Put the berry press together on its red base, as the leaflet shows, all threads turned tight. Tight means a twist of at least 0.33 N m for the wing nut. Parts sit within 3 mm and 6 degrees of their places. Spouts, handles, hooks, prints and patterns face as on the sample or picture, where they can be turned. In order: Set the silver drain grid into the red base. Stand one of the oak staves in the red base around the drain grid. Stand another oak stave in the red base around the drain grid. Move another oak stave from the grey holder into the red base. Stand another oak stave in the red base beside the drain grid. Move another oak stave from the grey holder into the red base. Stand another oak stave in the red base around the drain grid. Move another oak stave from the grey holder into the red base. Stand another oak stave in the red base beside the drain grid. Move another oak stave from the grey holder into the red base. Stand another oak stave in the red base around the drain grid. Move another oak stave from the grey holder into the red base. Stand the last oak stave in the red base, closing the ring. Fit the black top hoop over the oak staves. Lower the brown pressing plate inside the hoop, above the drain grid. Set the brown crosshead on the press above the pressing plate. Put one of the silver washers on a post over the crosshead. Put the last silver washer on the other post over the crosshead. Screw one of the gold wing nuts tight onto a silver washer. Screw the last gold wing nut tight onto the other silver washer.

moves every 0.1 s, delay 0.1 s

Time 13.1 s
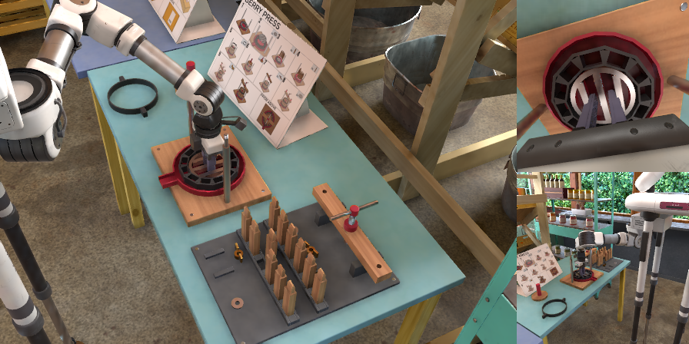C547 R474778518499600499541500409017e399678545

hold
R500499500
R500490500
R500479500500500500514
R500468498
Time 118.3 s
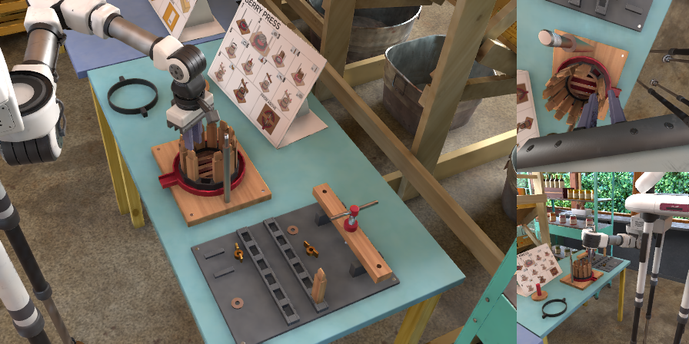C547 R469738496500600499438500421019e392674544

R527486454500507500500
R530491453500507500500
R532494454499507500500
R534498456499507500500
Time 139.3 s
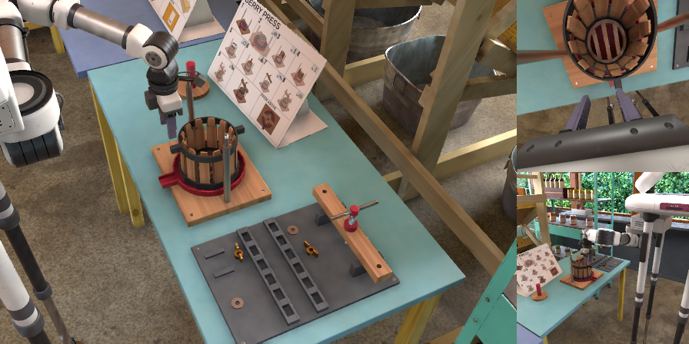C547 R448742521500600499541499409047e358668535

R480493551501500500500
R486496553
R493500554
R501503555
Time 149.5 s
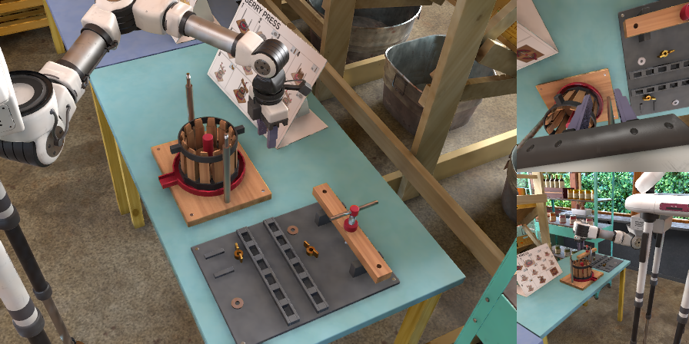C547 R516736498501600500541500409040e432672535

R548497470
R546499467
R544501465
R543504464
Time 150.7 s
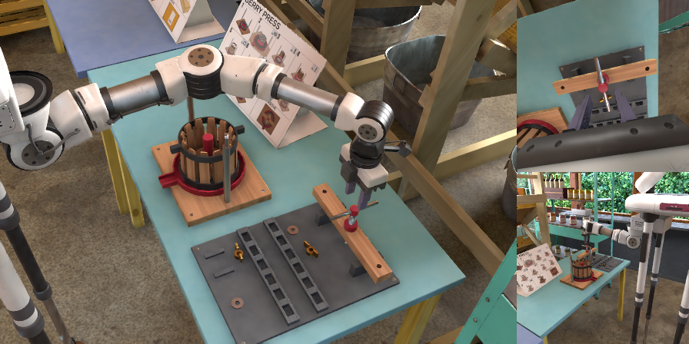C547 R560745460501600500541500409040e476683494

R500505500
R500500500
hold
R500501500
R501506500
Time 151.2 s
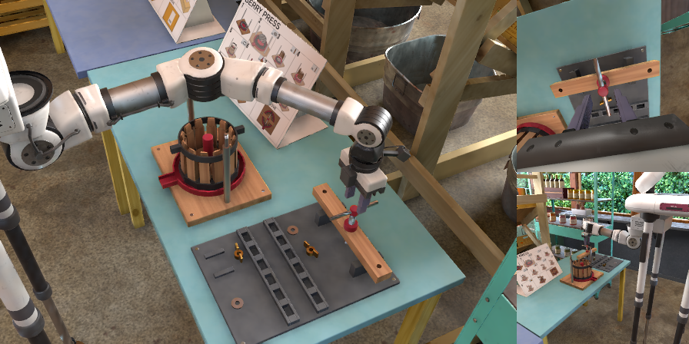C547 R560746460501600500541499409040e475683494

R502513500500500501500
R501517500
R501518499
R500516500
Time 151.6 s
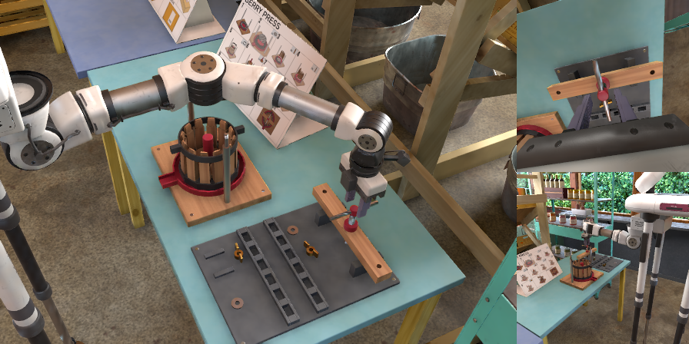C547 R560751460500600500541500409040e476687493

R500513500
R500508501
R500503500
hold
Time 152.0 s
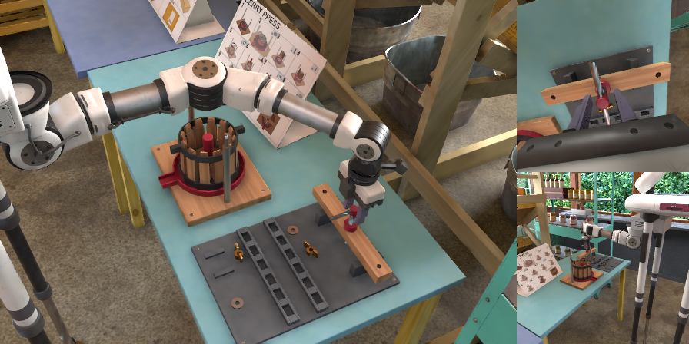C547 R561756460500600500541500409040e476688493

R500500500500500500460
R500500500
hold
hold
hold
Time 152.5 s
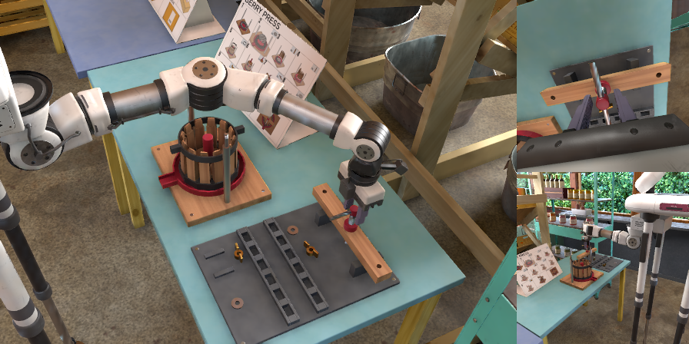C547 R561756460500600500541500409026e476688493

hold
hold
hold
R500490500
R500480500
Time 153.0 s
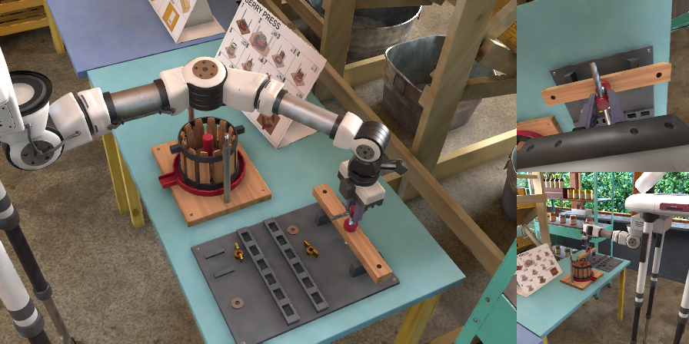C547 R560755460500600500541500409020e476688493

R499469501
R494464503
R483463511
R471464518
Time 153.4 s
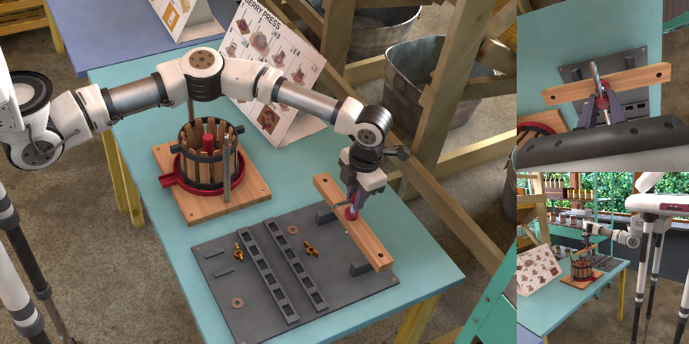C547 R558742461500600500541500409020e474681497

R462466525
R459466526
R459467526
R459468525
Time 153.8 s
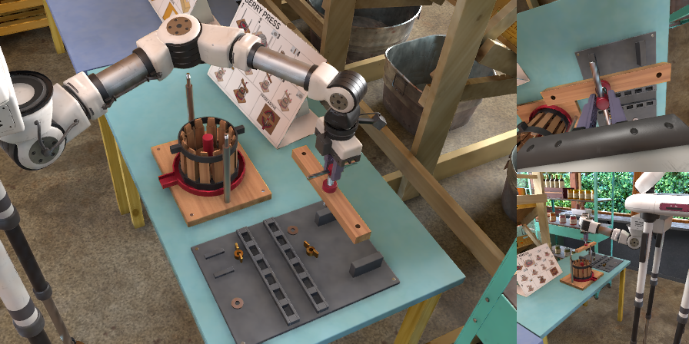C547 R542729472501600500541500409020e461671513

R459469526
R458469526
R458469527
R457471527
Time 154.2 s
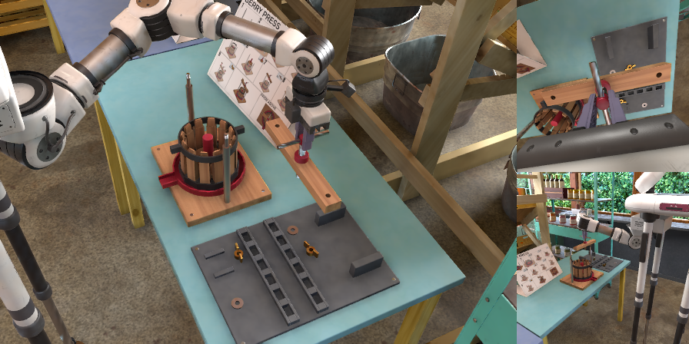C547 R525717483500600500541500409020e445663525

R456473528e455492523
R456475528e454492520
R455478528
R455479528
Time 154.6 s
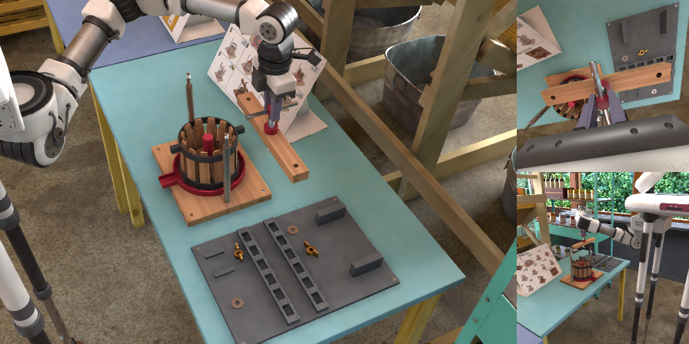C547 R508708495500600500541500409020e426659534

R454480529
R454481530
R454482530
R454484529
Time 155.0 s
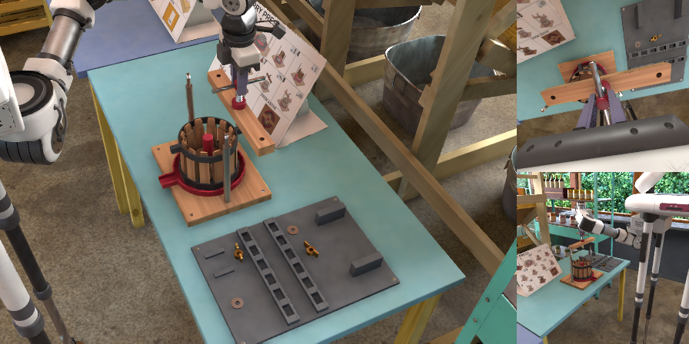C547 R489700508500600500541500409020e405658538

R456489527
R461496524
R476507515
R491515506
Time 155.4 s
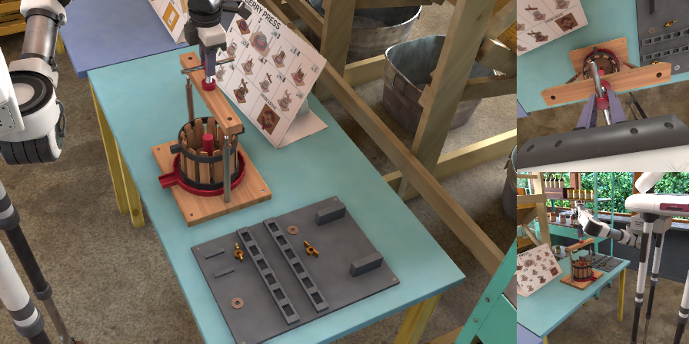C547 R474699518500600500541500409020e389660540

R499512501
hold
hold
hold
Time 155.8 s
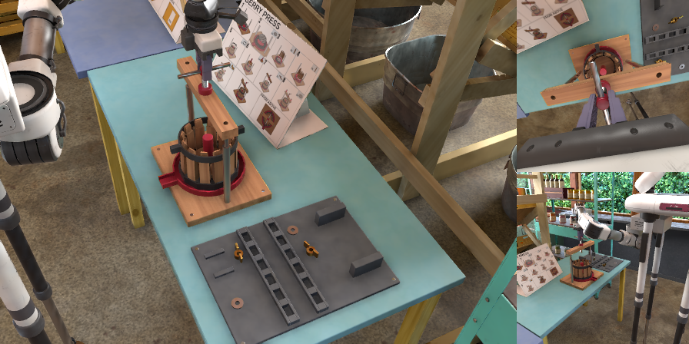C547 R474703518500600500541500409020e388661540

R500502500
R501506501
R500509501
R500509500
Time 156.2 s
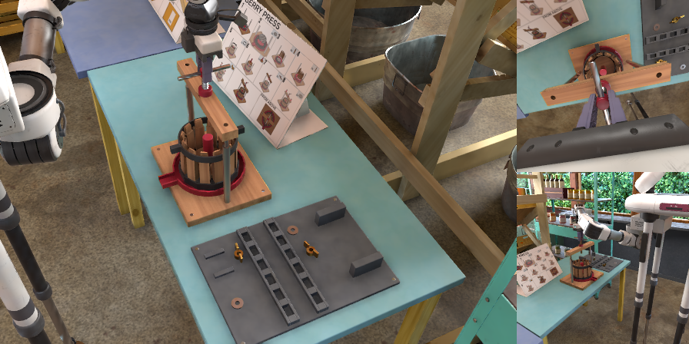C547 R474705518500600500541500409020e388663541

R500511500
R500513500
R499513500
R499510500
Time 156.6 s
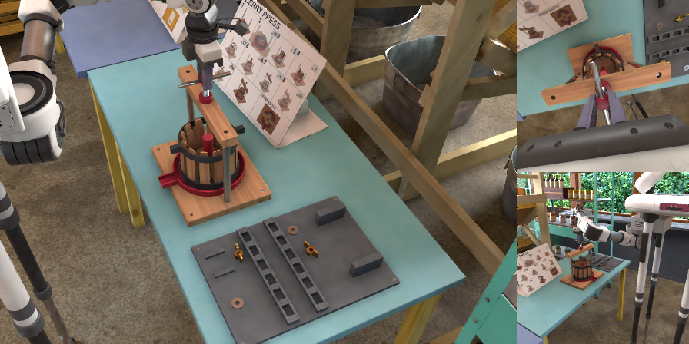C547 R474711518500600500541500409020e387665542

R500509499
R500507499
R500504500
hold
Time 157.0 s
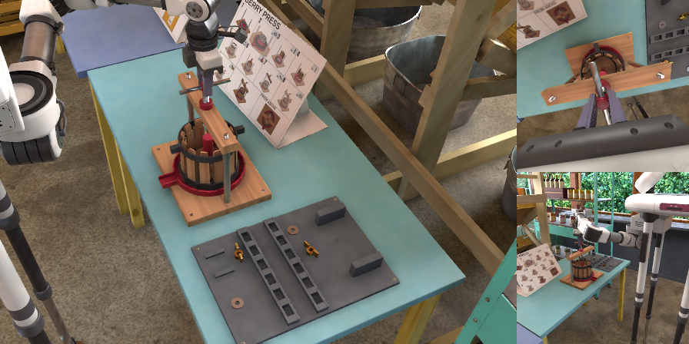C547 R474714518500600500541500409020e387667542

hold
R500501500500500500514
hold
hold
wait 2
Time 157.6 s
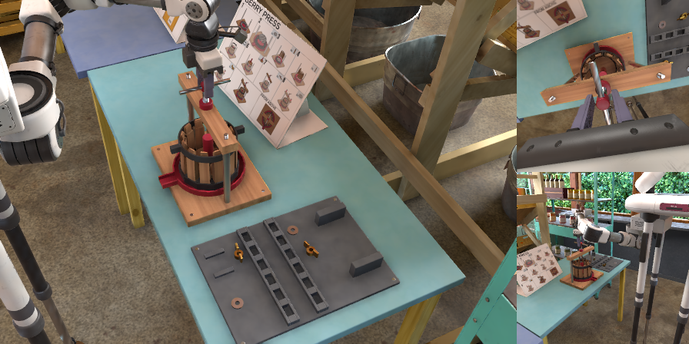C547 R474714518500600500541500409034e387667542

hold
R500496500
R500489500
R500481500
R500476500
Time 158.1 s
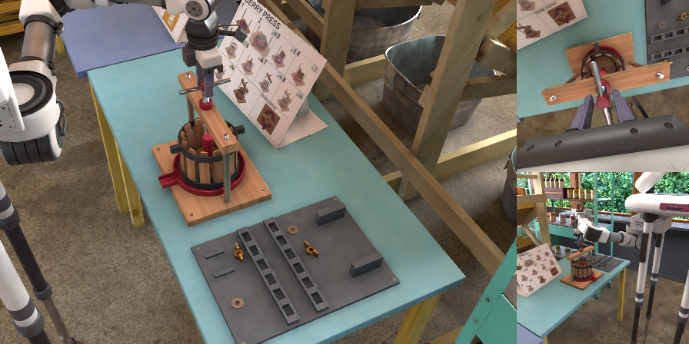C547 R474712518500600500541500409034e387665541

R500477500
R500480500
R500487500
R500494500
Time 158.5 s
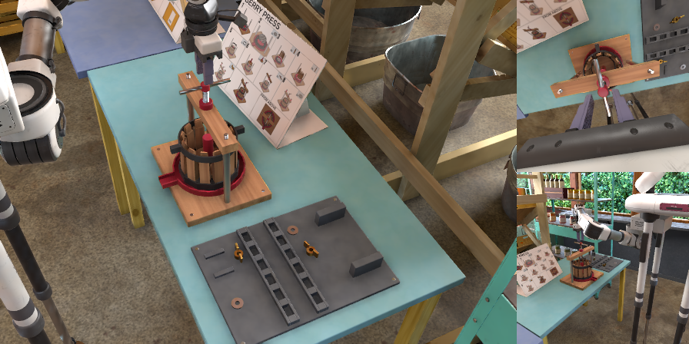C547 R474703518500600500541500409034e388661540

hold
hold
B499499500
B499495500
B498490500
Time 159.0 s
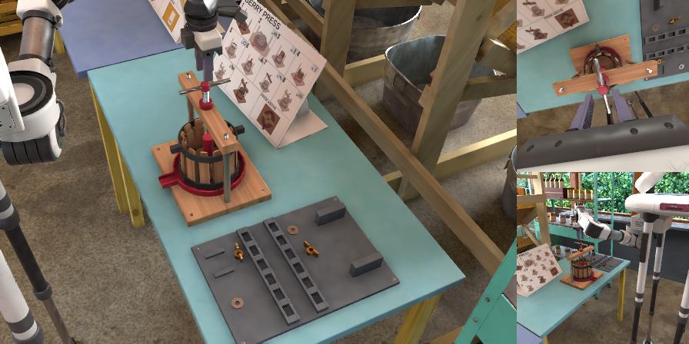C547 R474702518500600500541500409034e388661539

B497484500
B495478499
B494472499
B493468500
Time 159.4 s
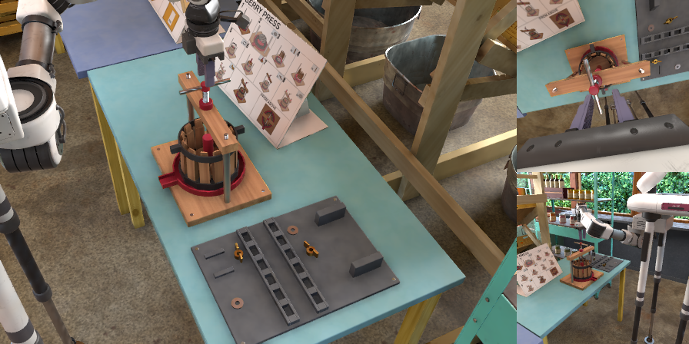C547 R476702511500600500541500409034e390661531

B493465500
B492462500
B492459499
B491457499
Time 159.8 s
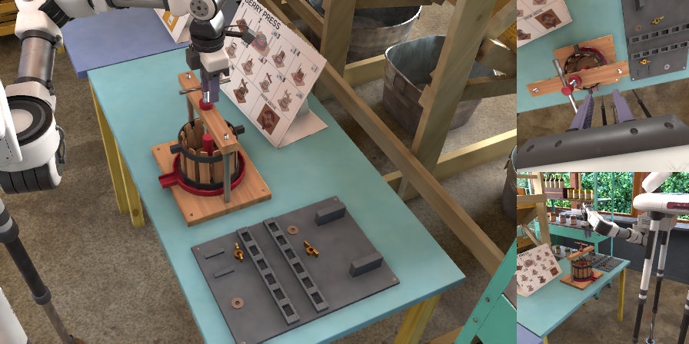C547 R479702496500600500541500409034e394661516

B491456499
B490455500
B491455500
B491457500
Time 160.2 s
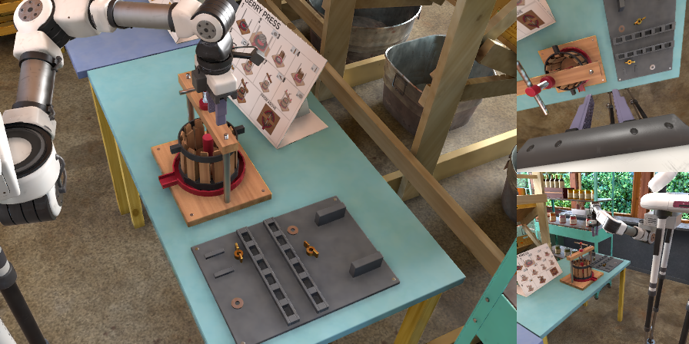C547 R484702477500600500541500409034e398661497

B492459499
B492461499
B493464500
B493469500
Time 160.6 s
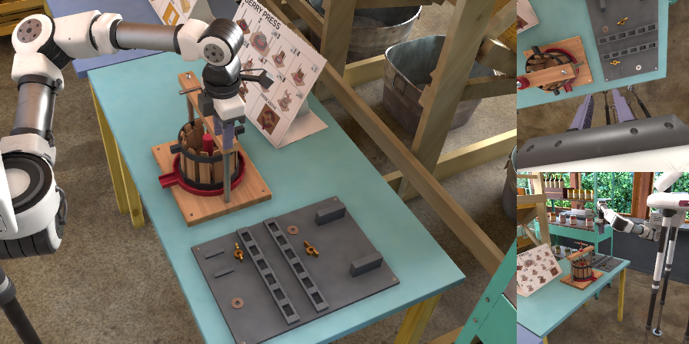C547 R488702460500600500541500409034e402661481

B494473500
B495478499
B497483500
B498489500
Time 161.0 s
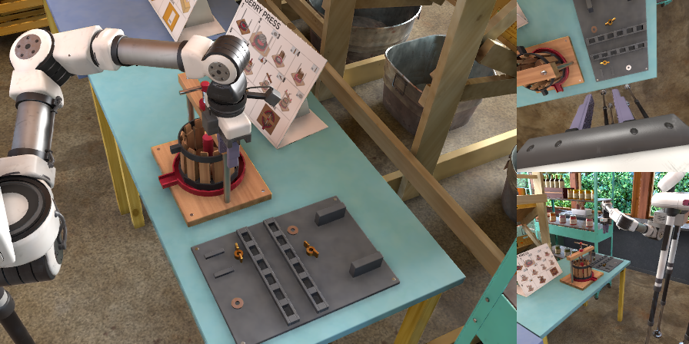C547 R490702449500600500541500409034e404661471

B499494500
hold
hold
R501507496
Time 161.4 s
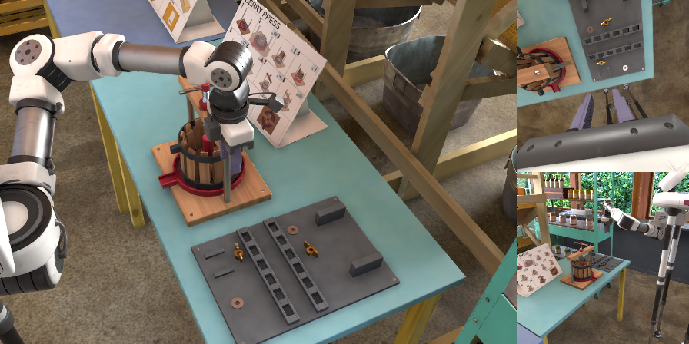C547 R491702447500600500541500409034e404661470

R502516490
R503529484
R504538480
R504545477
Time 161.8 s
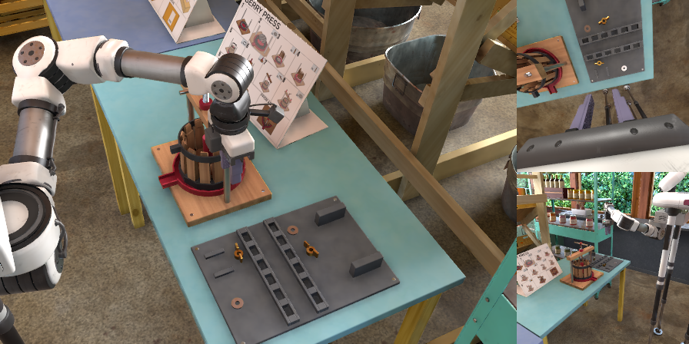C547 R491710442500600500541500409034e406664471

R504547476
R503548476
R503547477
R504547477
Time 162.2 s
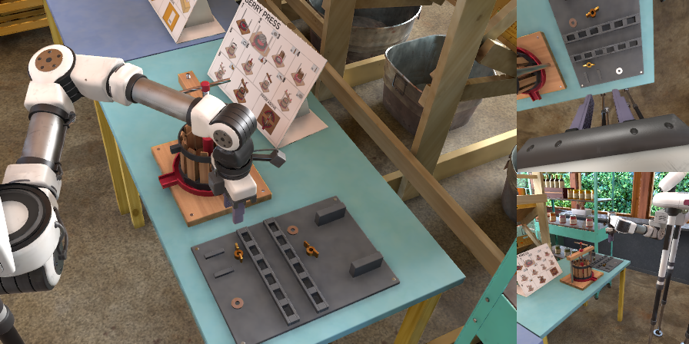C547 R492730432500600500541500409034e412671473

R504547477500501500500
R504548478e520525504
R503549480
R503550483
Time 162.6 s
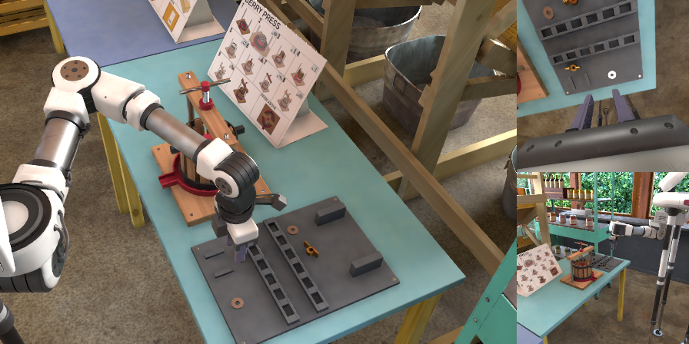C547 R494750423500600500540500408034e421681474

R502550487
R501549491
R501545495
R501535498
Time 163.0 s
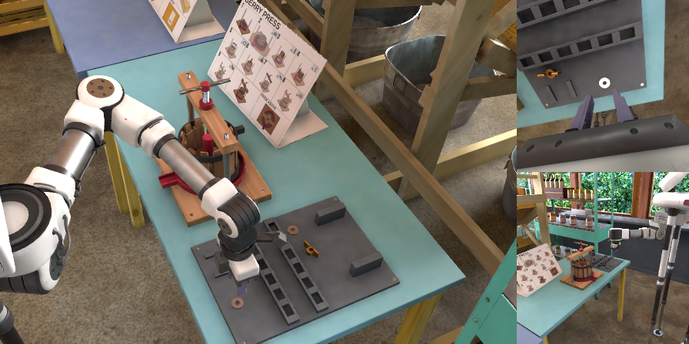C547 R494771418499600500540500408034e427691474

R500524500
R500512500
R500504500
hold
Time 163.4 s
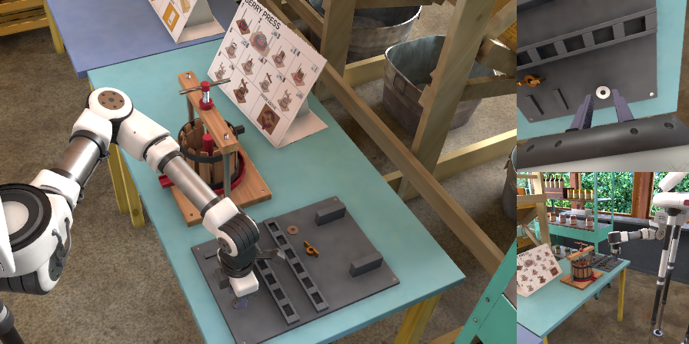C547 R494779418500600500540500408034e428694473

hold
R500505500
R500510500499500499500
R500512500
R500511501500500500500
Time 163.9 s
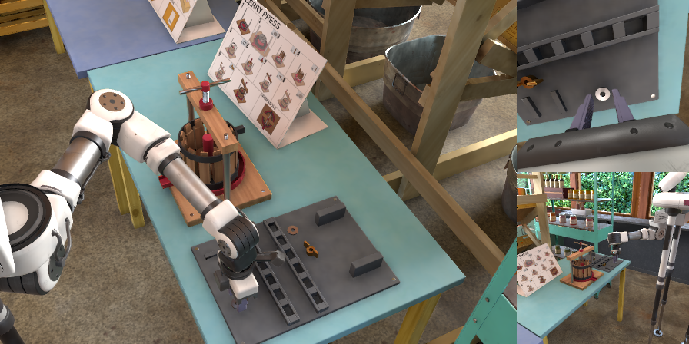C547 R495782418501600499540499408034e427696474

hold
R500502500
hold
R500501500500500500492
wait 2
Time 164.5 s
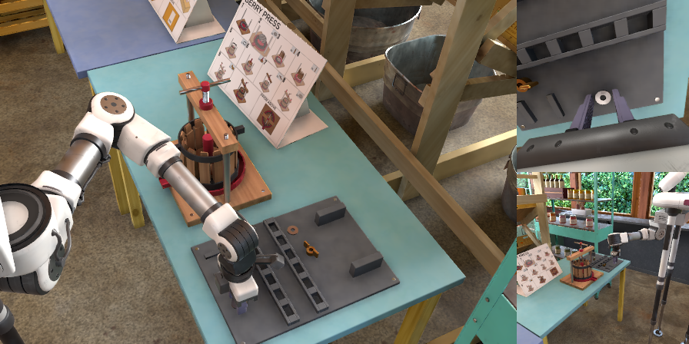C547 R494784418500600500540500408034e428697473

hold
hold
hold
R500501500500511500500
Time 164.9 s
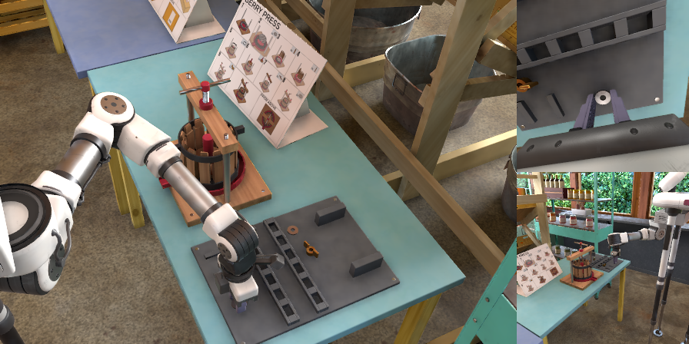C547 R494784418500600500540500408027e428697473

R500501500500532500500
R500501500500536500496
R500501500500521500500
hold
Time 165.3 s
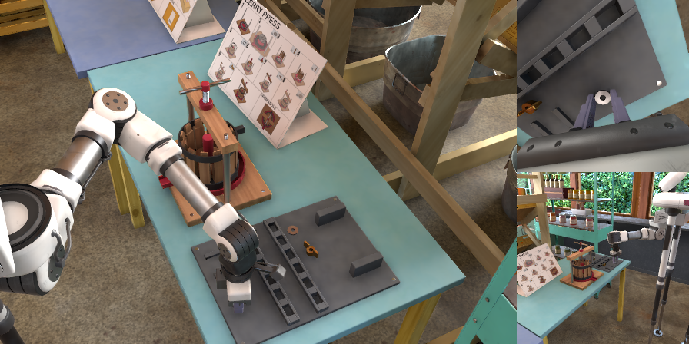C547 R495784418500600500504500400026e429694473

R500501500500501500500
hold
hold
R500490500500500500509
R500477500
